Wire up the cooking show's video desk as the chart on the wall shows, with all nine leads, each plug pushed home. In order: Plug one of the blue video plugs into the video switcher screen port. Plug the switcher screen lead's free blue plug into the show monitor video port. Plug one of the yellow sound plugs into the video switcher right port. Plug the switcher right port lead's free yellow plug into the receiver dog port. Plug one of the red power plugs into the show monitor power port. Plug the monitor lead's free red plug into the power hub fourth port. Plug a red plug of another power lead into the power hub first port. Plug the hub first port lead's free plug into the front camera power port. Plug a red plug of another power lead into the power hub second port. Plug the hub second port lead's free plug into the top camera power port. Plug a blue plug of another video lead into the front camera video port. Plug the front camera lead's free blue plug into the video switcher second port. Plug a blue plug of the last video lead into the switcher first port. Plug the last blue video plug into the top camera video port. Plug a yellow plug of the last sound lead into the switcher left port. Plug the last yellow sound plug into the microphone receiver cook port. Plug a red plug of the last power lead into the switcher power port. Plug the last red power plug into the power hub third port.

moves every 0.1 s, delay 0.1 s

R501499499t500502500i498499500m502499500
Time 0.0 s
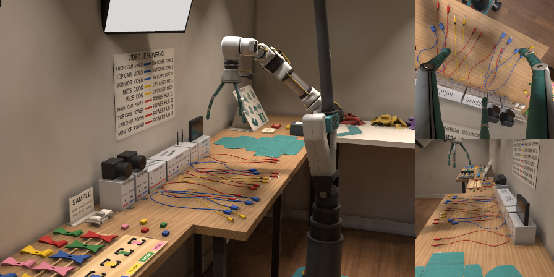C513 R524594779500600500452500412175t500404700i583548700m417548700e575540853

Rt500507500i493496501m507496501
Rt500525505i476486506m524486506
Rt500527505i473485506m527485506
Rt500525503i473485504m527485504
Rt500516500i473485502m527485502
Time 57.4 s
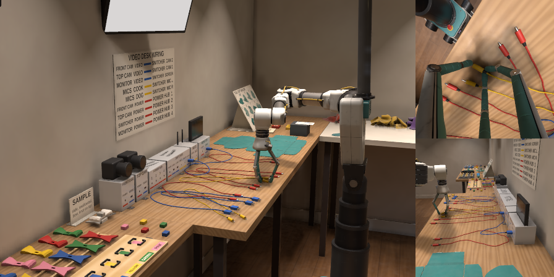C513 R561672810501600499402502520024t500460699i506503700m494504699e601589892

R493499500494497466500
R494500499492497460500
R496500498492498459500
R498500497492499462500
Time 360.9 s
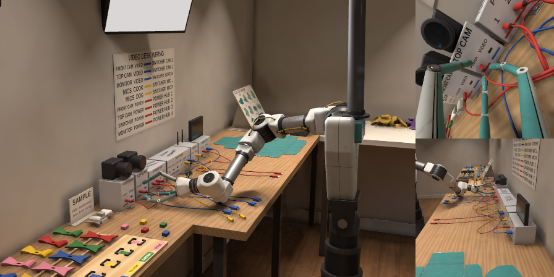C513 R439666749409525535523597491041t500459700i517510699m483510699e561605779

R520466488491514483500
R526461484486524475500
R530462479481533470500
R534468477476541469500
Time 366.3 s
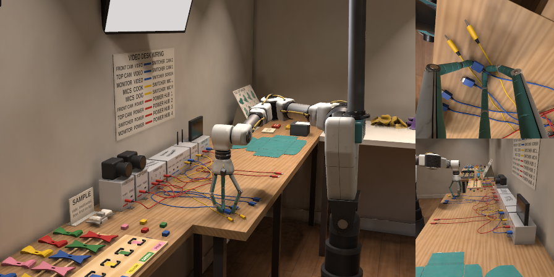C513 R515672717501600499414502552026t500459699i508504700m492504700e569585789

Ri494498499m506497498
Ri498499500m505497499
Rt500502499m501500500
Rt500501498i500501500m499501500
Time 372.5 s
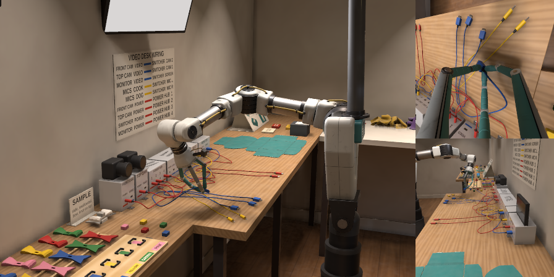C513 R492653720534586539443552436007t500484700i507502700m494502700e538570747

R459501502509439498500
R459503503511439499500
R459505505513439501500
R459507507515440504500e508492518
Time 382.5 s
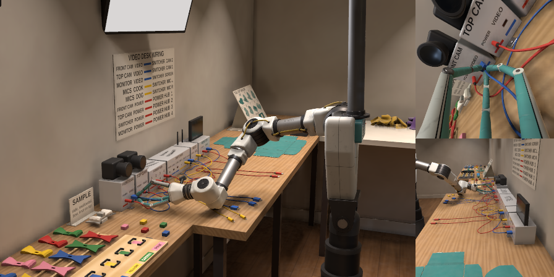C513 R433667732409524534522597490008t500486700i510505699m500505699e551606767

R495497502
R494497504
R493497505t500501500
R492497505i498498499
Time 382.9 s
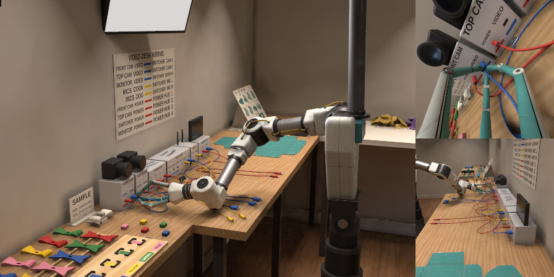C513 R432667732409524534522597490008t500487700i510506699m500506698e551606767

Ri499498499
Rt500502499
R495497504i500498500
R497497503t500503498
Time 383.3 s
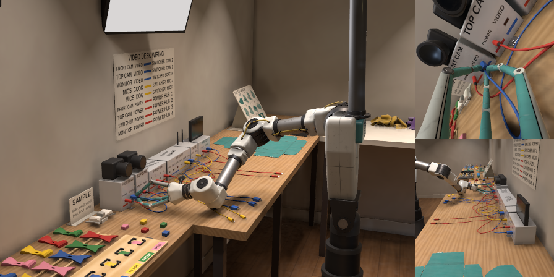C513 R432667732409524534522597490008t500486700i510506698m500506698e551607766

R499497502
R500498500
R500498500
R500498500t500501501
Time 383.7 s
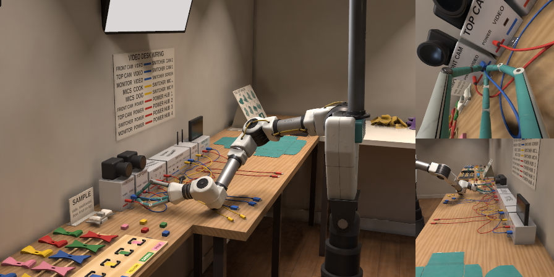C513 R432666732409524534522597490008t500486699i511505698m500505699e551607767

Rt500502501
Rt500504501
Rt500506500
Rt500507499
Rt500484500i510505500m484509502
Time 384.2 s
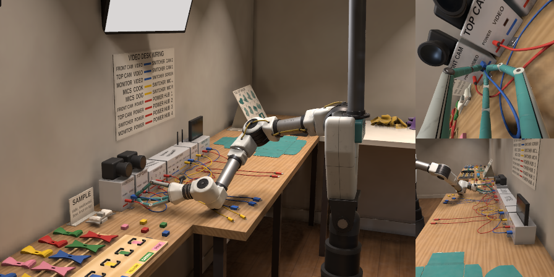C513 R432666732409524534522597490008t500486701i511505699m500505699e551607767

Rt500488498i514507499m485508501
Rt500488498m486508501
Rt500484499i501501501m490505500
Rt500485500i495499501m496500500
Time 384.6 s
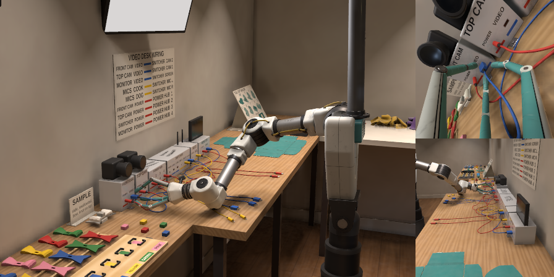C513 R432666732409524535522597490037t500472699i524512698m485513700e551607767

Rt500491500i494498501m499498500
Rt500499500m501497500
hold
hold
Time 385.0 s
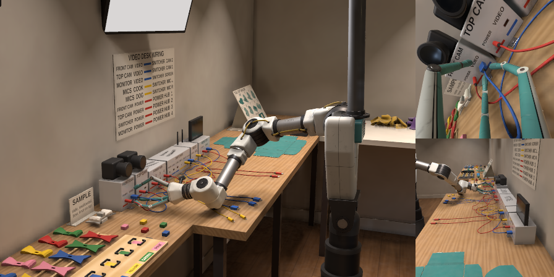C513 R432666732409524535522597490041t500459699i518510699m483510700e551607767

hold
R506489497499502496500
R513478494496506491500
R522464490490516481500e495481500
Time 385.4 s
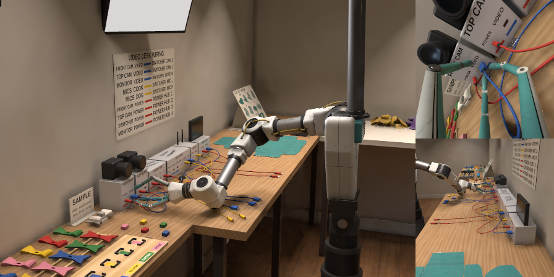C513 R433665732410526535524597489041t500460699i518510699m483510700e551606767

R530458487484527472500e486477487
R536460485478537468500e476476472
R540467485474544468500e471474462
R544476487472549473500e473480460
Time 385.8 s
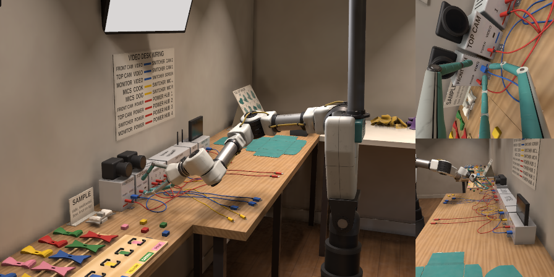C513 R443655731434556551541583462041t500460699i518510699m483510700e548599765

R546483491472553478500e478471466
R549488494473556485500e485460477
R549491498475558491500e493447490
R551494500476560496500e503441504
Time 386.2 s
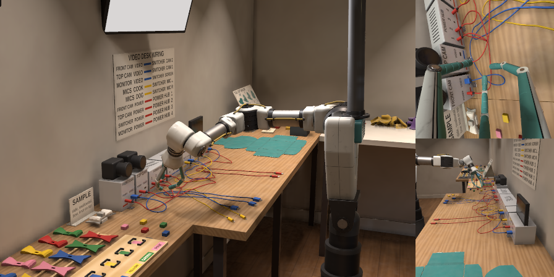C513 R461652729482583553522556420041t500460699i518510699m483510700e541590754

R553497503478561500500e513451519
R555500504479562503500e522472535
R556503505481562506500e530493548
R556505505484562508500e538504556
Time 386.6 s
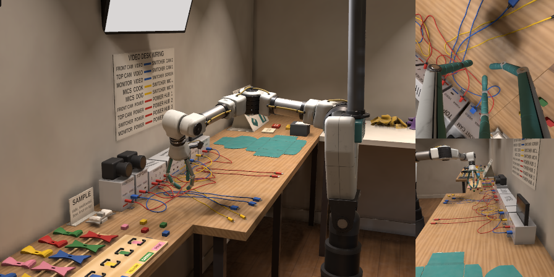C513 R479652728511594532463534414041t500460699i518510699m483510700e543573759

R557506505487562509500e546505559
R557507503490563510500
R557509502493563511500e555511555
R557512500496564511500e556516550
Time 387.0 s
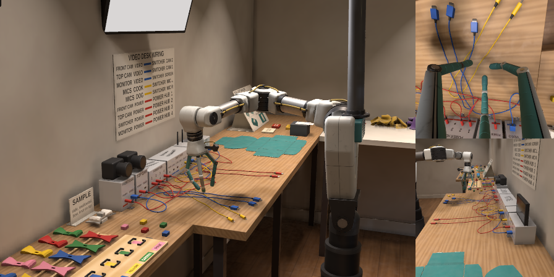C513 R497655729514599508412516455041t500460699i518509699m483510700e557574777

R555515500498563510500
R551518498499560509500
R546521498500554507500
R535523497501542504500
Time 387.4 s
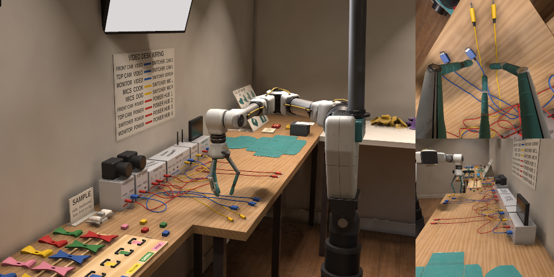C513 R514660729504600500402504521041t500460699i518509699m483510700e574579792

R523523497501529502500
R512518497500516501500
hold
R502503499
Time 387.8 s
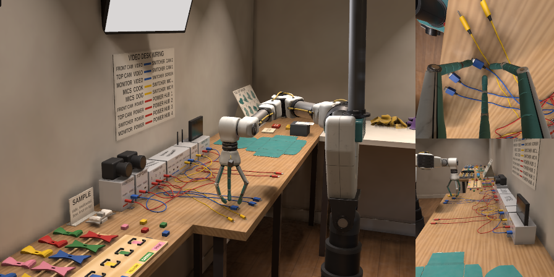C513 R522667728501600499414501551041t500460699i518509699m483510700e581584796

hold
hold
R499503500
R498506500501499500500
R499508500
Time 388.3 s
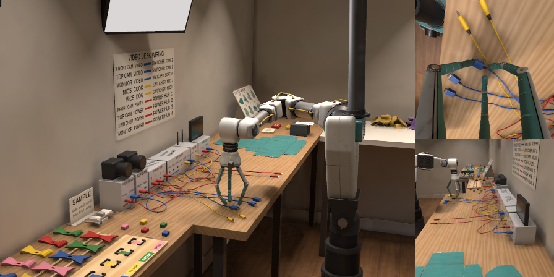C513 R521668729501600499415501552041t500460699i518509699m483510700e582584797

R499508499
R501506498
R501505498
R502503498
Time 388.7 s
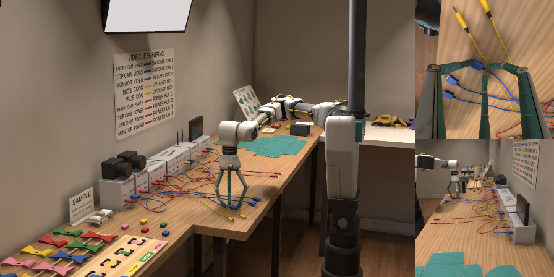C513 R521671729501600500414501551041t500459699i518509699m483510700e581586796

R502503498t500501500
Rt500502500
Rt500503500
Rt500504500
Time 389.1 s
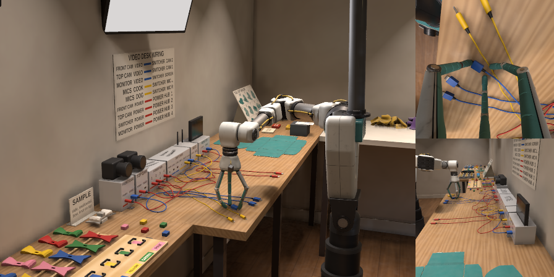C513 R522672728501600500414501551041t500459699i518509699m483510700e581586796

Rt500504500
Rt500505500
hold
Rt500501500i496498501m505497501
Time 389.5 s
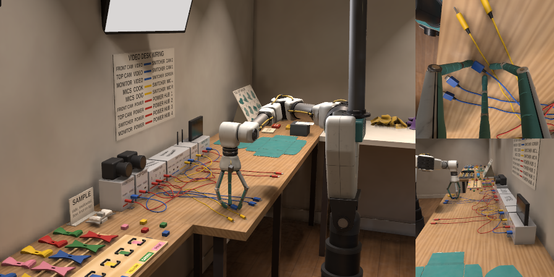C513 R522672728501600500414501551040t500461700i518509699m483510700e581586796

Rt500499500
Rt500497500i496498501m506497500
Rt500496500i495497500m507496499
Ri494497500m507496499
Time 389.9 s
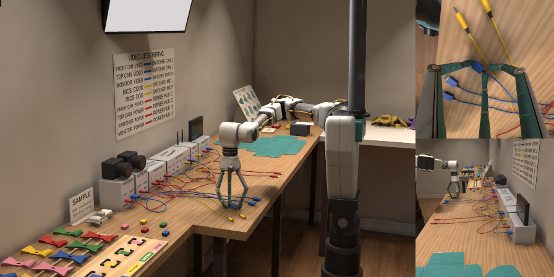C513 R521672728501600500414501551034t500459699i514507700m489507701e581587796

Ri493497499
Rt500501500i494497499
Rt500504500
Rt500506501
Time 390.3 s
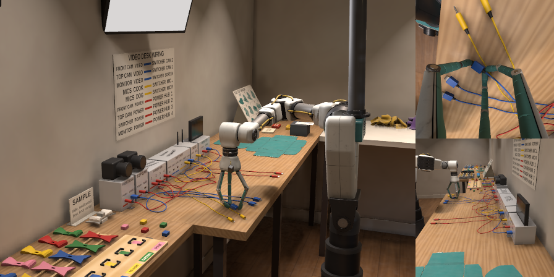C513 R522672728501600500414501551025t500458699i507504700m495503700e581587796

Rt500506501
Rt500505500
Rt500502499
Rt500499498i498499500m500500499
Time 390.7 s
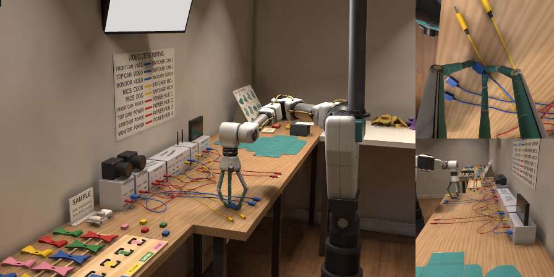C513 R522672728501600500414501551021t500463700i506504699m494503700e581587796

Rt500497498m500499499
Rt500495499i497499500
Ri498500500
Rt500499501i499500500m501500500
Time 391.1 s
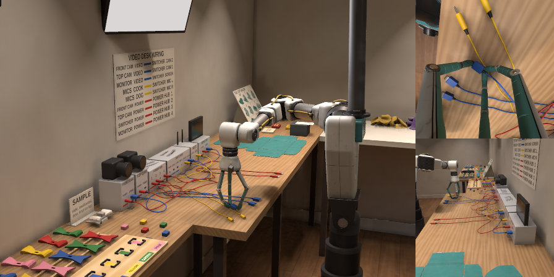C513 R521672728501600500414501551023t500459698i505503700m494503699e581587796

R500499499499501499500t500501501i500501500
R499499500495501491500t500502501e495495498
R497499502489502481500t500502501
R495500503483503472500
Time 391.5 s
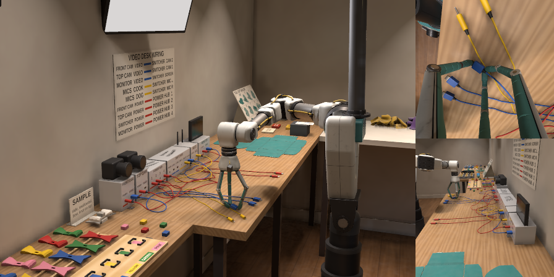C513 R522672728505600497415506552023t500459699i506504700m494503699e581586796

R495501503478504466500
R496502501476503464500i499499500
R498502499477502466500
R499501497483501475500
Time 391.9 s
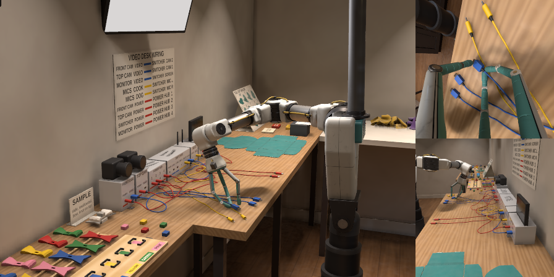C513 R522672729540588475426547549022t500460700i505504700m494503699e573588792

R500499497490500486500
hold
hold
hold
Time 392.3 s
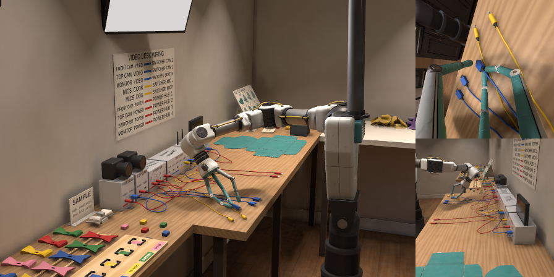C513 R523671727554576464436564542022t500460700i506503700m494503699e567593786

hold
hold
Rt500509499
Rt500506501
Rt500505501
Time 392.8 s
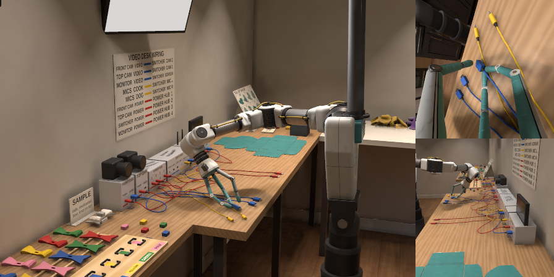C513 R523672727554576465436565542021t500463700i506503700m494503699e567593786

Rt500505501
Rt500507500
Rt500507500
Rt500507500
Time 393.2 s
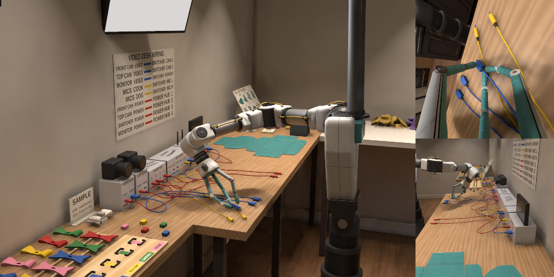C513 R523672727554576465436564542015t500472701i506503700m494503699e567593786

Rt500508499
Rt500508499
Rt500508499
Rt500507499i500499499
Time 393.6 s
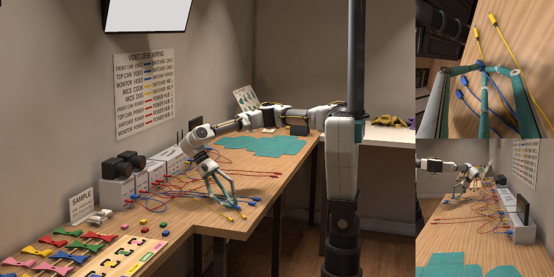C513 R523672727554576465436564542009t500481700i506504700m494503699e567593786

Rt500507499
Rt500507499i499497498m501498500
Ri498495498m502496499
Ri496494498m503495499
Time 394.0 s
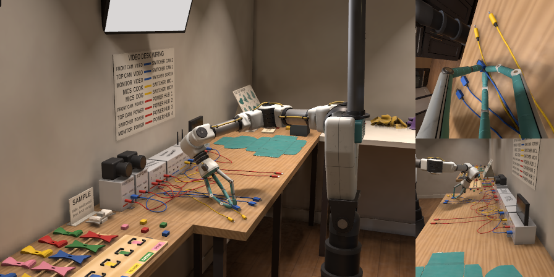C513 R523671727554576465436565542008t500485700i507504700m493505700e567593786

Ri495494498m504493498
R501497499
R500489500501498501500
R499478502501493502500
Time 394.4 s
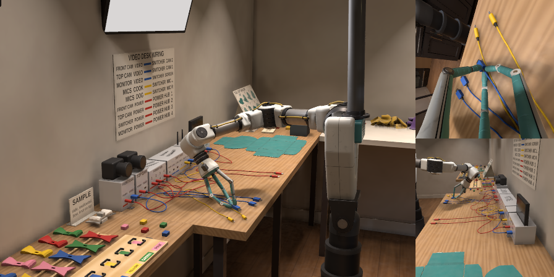C513 R523671727554576465436565542007t500485701i507503700m493504700e567593786

R495465511503478506500e488477492
R492457520504461509500e481458485
R488459531503448511500e478443480
R487467539502442510500e482436479
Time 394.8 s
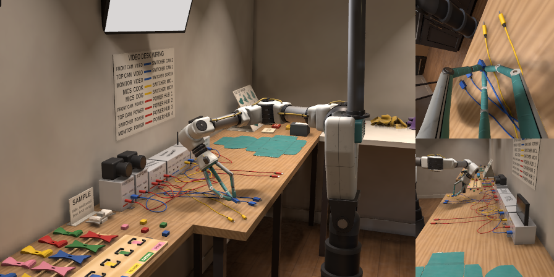C513 R522663732555580477426560530007t500485701i506503700m493503700e564587785

R486476548501439508500e489440482
R486482554500438505500e498450488
R486487560500438502500e506467498
R485491564501438500500e514484509
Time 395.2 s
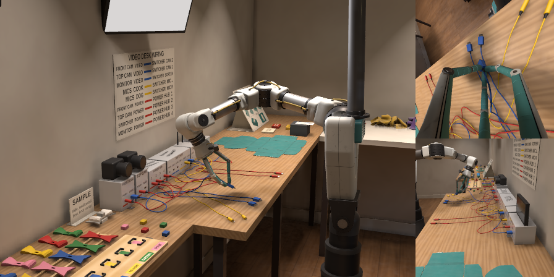C513 R517655748549586514417551477007t500485701i506503700m493503700e560567779

R485494567503437498500e522493518
R485497569505437497500e529497524
R485498571507437497500e538503531
R484499572508438497500e547508536
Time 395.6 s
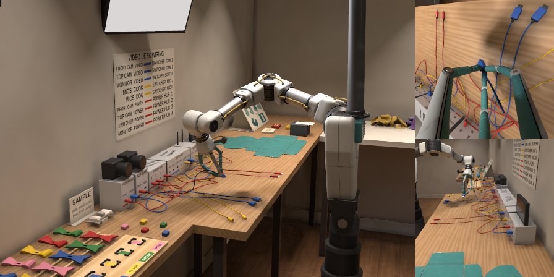C513 R510653772529585544452553430007t500485701i506503700m493503700e566562783

R484502573511439498500
R483504573513439500500e571526545
R483507572515439503500
R482509571517440507500e597553541
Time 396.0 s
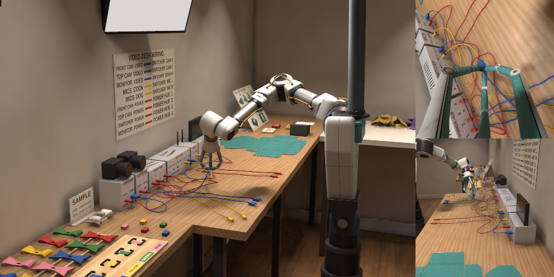C513 R502653798494579560506561421007t500485701i506503700m493503700e583565795

R481512569519442511500e600556532
R480515567519444515500e596559521
R482516558518452516500e578547510
R484519547515460517500e553536504
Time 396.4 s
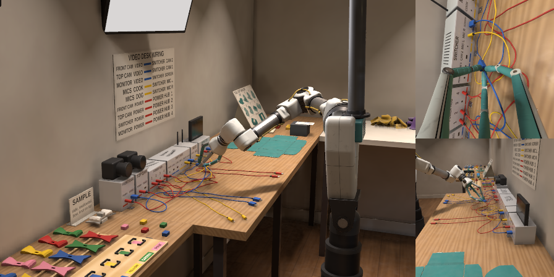C513 R491657820448566555543575450007t500485701i506503700m493503700e612582807

R485521537512468516500e530530500
R487525526508477513500e514531498
R490526517505485509500
R495520508503492505500
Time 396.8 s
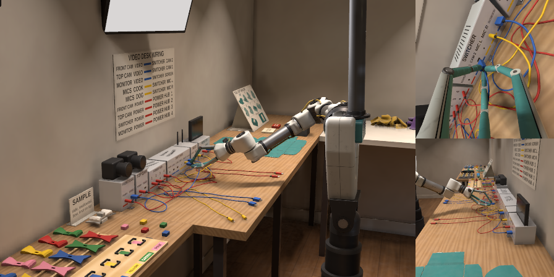C513 R483661833420546538542589480007t500485701i506503699m493503700e625592808

hold
hold
R500498499
hold
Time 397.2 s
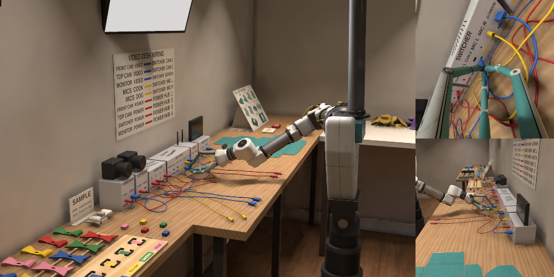C513 R482667835416542533540591485007t500485701i506503699m493503700e625598807

hold
R494495502496494500500
R489493505492489499500
R487493508490486498500
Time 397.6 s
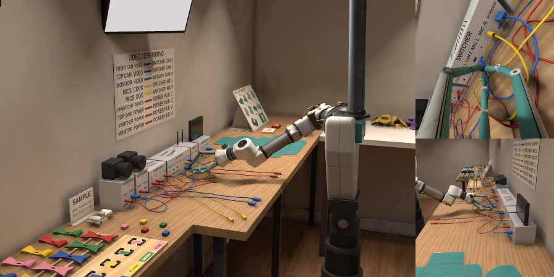C513 R481666835415542531539591485007t500485701i506503699m493503700e625598807

R490495507491487498500
R494495504493490499500
R497495502
R498495500498497500500
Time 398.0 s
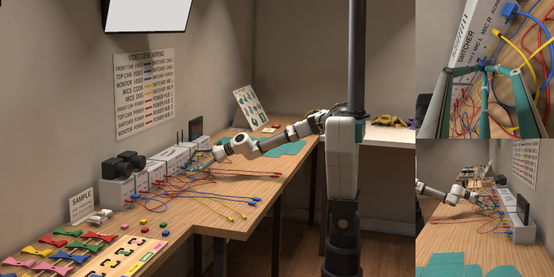C513 R477666837413546515543588482007t500485701i506503699m493503700e624605806

hold
hold
hold
hold
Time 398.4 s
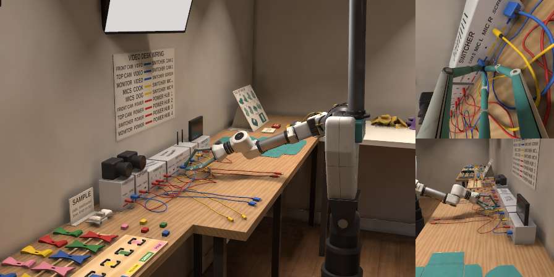C513 R477665837412547511544588481007t500485701i506503699m493503700e624607805

hold
hold
R499497497
hold
hold
R500497498
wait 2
R500498498499501502500
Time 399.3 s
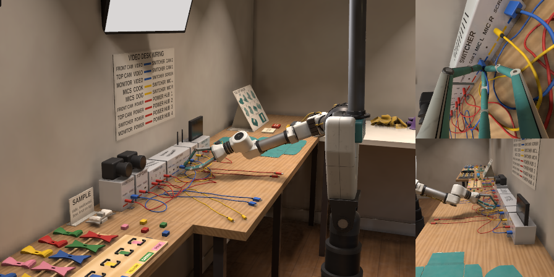C513 R476665837412546511544588481007t500485701i506503699m493503700e624606805

R500500498499502504500
R498502497
R497502497
R496500498500501501500
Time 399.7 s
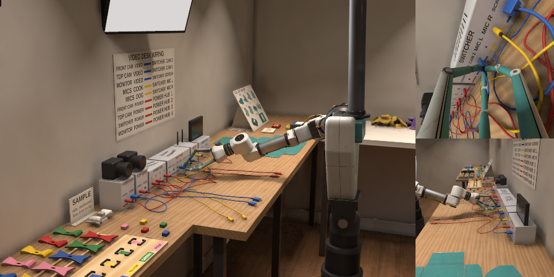C513 R476666837411544512541589479007t500485701i506503699m493503700e625610804

R496499498
R497498499
R498497499
R498497498501502503500
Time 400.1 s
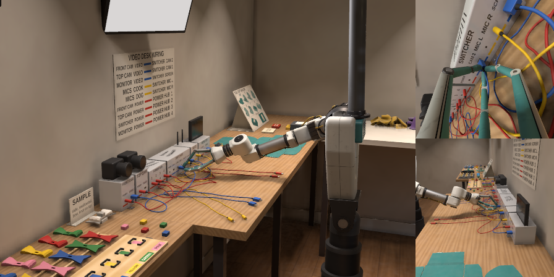C513 R475666837411543513540589479007t500485701i506503699m493503700e624611804

R499497498502505506500
R499499496503508509500i499500500m503501499
R499499496503511511500i498500500m504501498
R499500496504512513500
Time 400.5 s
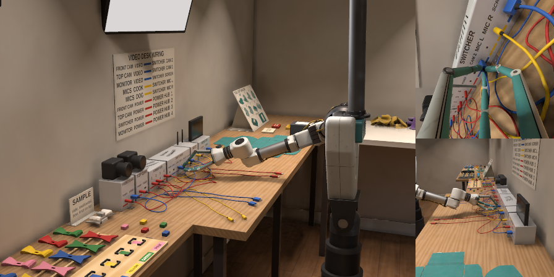C513 R474666836409538518534592479007t500487700i506505700m493505700e625615803

R500500497504513513500t500504499i497495499m505497497
R502500499503510510500t500504499i497493499m506494497
Rm507492497
hold
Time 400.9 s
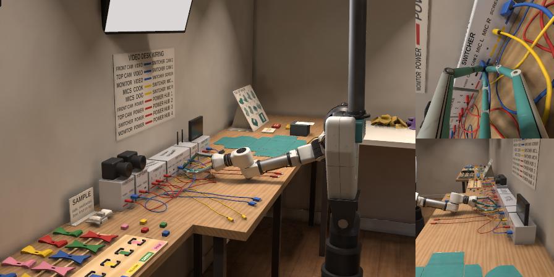C513 R474666836408526530520596478006t500488700i506506700m494505699e628631796

Rm499498501
Rm498500501
Ri496495498m499501501
Rt500502499
